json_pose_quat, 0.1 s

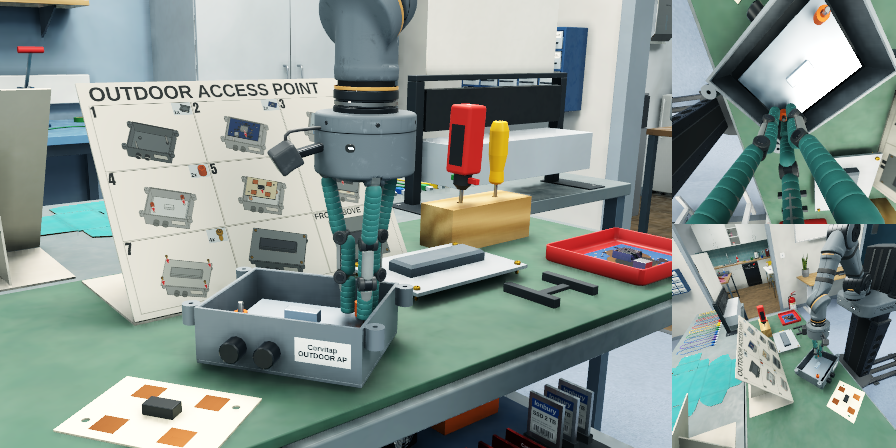R 462 256 61, 1 0 -100, 82 57 1, 12. Camera -75 696 314, 77 -59 -24, -60 -80 1
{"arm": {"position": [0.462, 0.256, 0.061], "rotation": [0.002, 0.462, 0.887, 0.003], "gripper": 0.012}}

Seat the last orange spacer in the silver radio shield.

{"arm": {"position": [0.462, 0.256, 0.056], "rotation": [0.003, 0.462, 0.887, 0.004], "gripper": 0.007}}
